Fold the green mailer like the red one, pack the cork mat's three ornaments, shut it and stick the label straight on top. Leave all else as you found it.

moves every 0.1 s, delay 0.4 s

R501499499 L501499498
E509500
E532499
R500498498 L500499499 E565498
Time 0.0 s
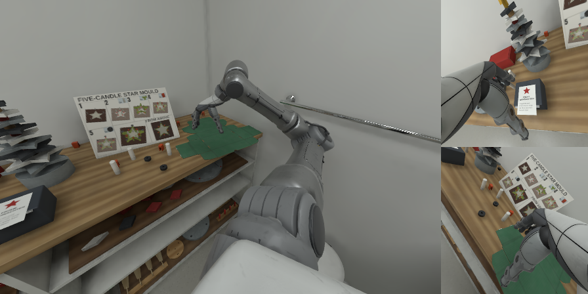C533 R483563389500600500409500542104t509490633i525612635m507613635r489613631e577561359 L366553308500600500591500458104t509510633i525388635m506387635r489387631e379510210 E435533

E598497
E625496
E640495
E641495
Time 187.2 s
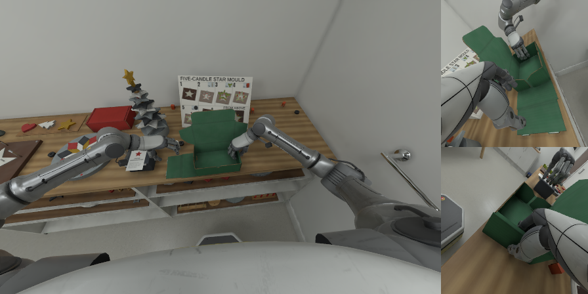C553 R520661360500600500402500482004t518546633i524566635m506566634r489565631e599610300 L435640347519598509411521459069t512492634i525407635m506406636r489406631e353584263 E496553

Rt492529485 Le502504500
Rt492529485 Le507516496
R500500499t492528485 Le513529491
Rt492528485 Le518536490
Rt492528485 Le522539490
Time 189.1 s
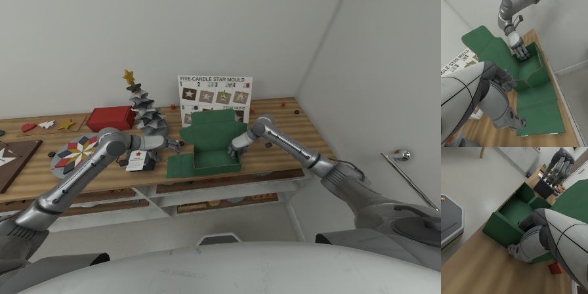C553 R520661360500600500402500482003t518546633i526566634m507565634r489565631e599610300 L436640347519598509411521459069t511494634i524403636m506413633r489409631e365605257 E496553

Rt492528486 Lm500500497r501500494
Rt492528486 Li500501500r500499495
Rt492528486 L498502498t501496501i500504501
Rt492528486 L495506498t501493501i499507501
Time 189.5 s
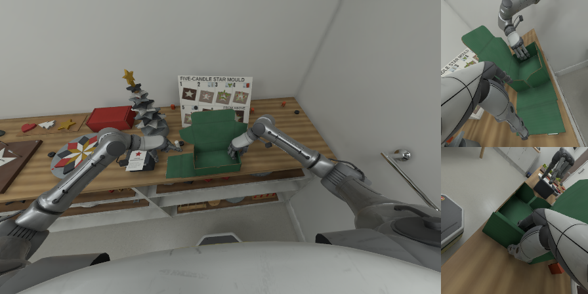C553 R520661360500600500402500482004t518546633i526566634m507566634r489565631e599610300 L436640347519598509411521459073t509510633i517388634m506453583r489457578e365605257 E496553

Rt492528486 L493508498t502490501i500509501
Rt492528486 L493508497i500510500
Rt492528486 L494508497t501496499i500510499
Rt492528486 L495508498t501497499i500510496
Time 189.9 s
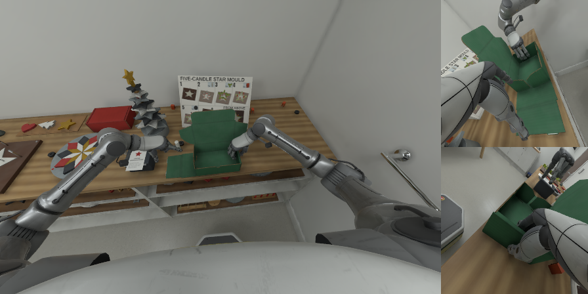C553 R520661360500600500402500482003t518546633i526566634m507566634r489565631e599610300 L435641347519598509411521459072t509509633i517390635m506453580r489456571e365605257 E496553

Rt492528486 L496508499t501494499i500510492
Rt492528486 L496508498t502491496i500510490
Rt492528486 L497508498t503490493i500504495
Rt492528486 L498508498t503490490i500503496
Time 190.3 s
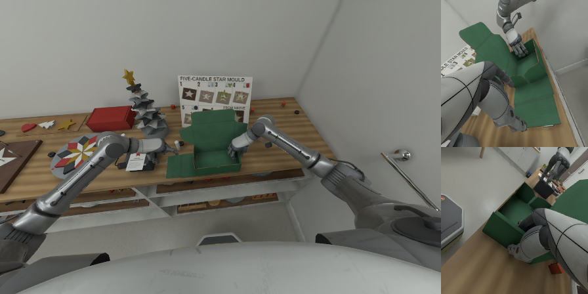C553 R520661360500600500402500482004t518546633i526566634m507566634r489565631e599610300 L432644346519598509411521459055t511499634i516403635m506453580r489456571e364605255 E496553

Rt492528486 L500508499t501493496i500503499
Rt492528486 L500508499t500491501i501512496m500500498r500500498
Rt492528486 L500507499t500502501i500500499m500501500r500501500
Rt492528486 L500507499t501499497i500498500r500500501
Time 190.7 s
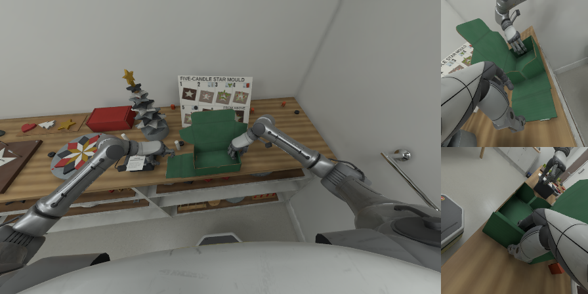C553 R520661360500600500402500482004t518546633i526566634m507566634r489565631e599610300 L430648346519598509411521459038t513489630i517416626m506453580r489456571e364606253 E496553

Rt492528486 L501507499t500502496i499494501m500500501
Rt492528486 L501506499t501499496
Rt492528486 L501506499t500500498
Rt492528486 L501507499
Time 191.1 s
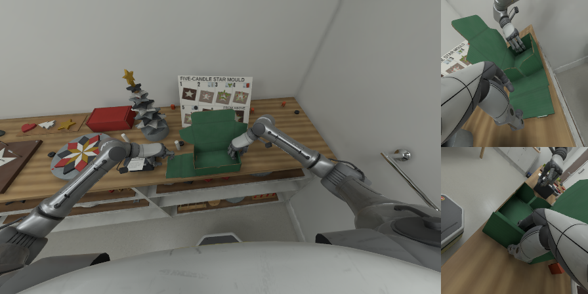C553 R520661360500600500402500482004t518546633i526566634m507566634r489565631e599610300 L430652346519598509411521459026t514480627i517423623m506453579r489456570e365607253 E496553

Rt492528486 L501507499
Rt492528486 L501506499
Rt492528486 L501506500
Rt492528486 L501506500
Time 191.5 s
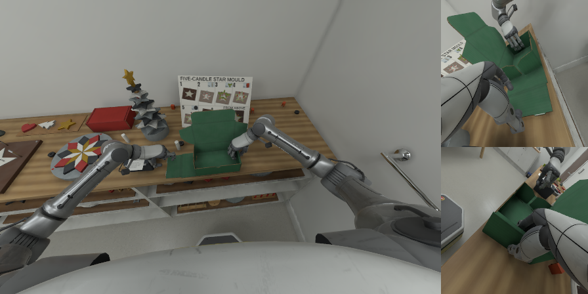C553 R520661360500600500402500482004t518546633i526566634m507566634r489565631e599610300 L430655346519598509411521459030t515481622i516417624m506453580r489456572e366608252 E496553

Rt492528486 L501506499
Rt492528486 L501506499
Rt492528486 L501504499
Rt492528486
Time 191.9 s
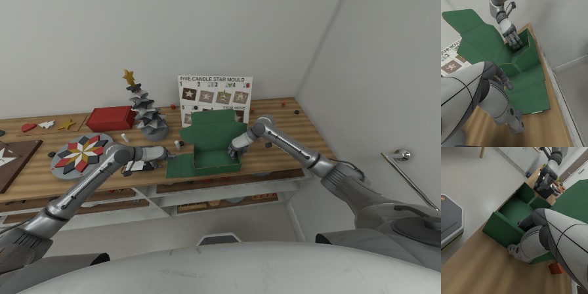C553 R520661360500600500402500482004t518546633i526566634m507566634r489565631e599610300 L430658346519598509411521459030t514481622i516417624m506453580r489456572e367609252 E496553

Rt492528486
Rt492528486
Rt492528486
Rt492528486
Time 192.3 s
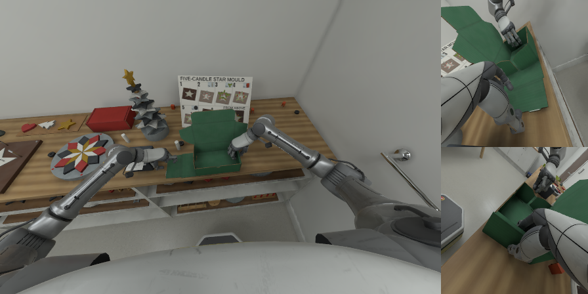C553 R520661360500600500402500482004t518546633i526566634m507566634r489565631e599610300 L431661346519598509411521459030t514481622i516417624m506453580r489456572e368610252 E496553

Rt492528486 L500499500
Rt492528486
Rt492528486
Rt492528486
Rt492528486
Rt492528486
Rt492528486 L500501501500501500500
Rt492528486 L500507507500503500500
Rt492528486 L501512510500504500500
Rt492528485m500490495 L504511506
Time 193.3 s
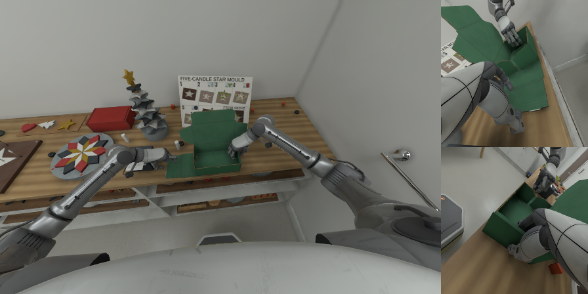C553 R520661360500600500402500482004t518546633i526566634m507566634r489565631e599610300 L431661346519598509411521459030t514481622i516417624m506453580r489456572e368610252 E496553

Rt492528486 L506506502
Rt492528486 L507502499
Rt492528486 L506498499
Rt492528486 L504495499
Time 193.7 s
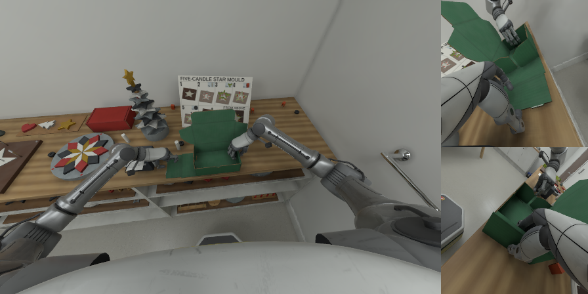C553 R520661360500600500402500482003t518546633i526566634m507566634r489565631e599610300 L431665349519598508410521463030t514481622i516417624m506453580r489456572e369611256 E496553

Rt492528486 L504491500
Rt492528486 L504487500t500497500
Rt493528486r501495498 L505484500t501496500
Rt493528486 L508481500t501495500
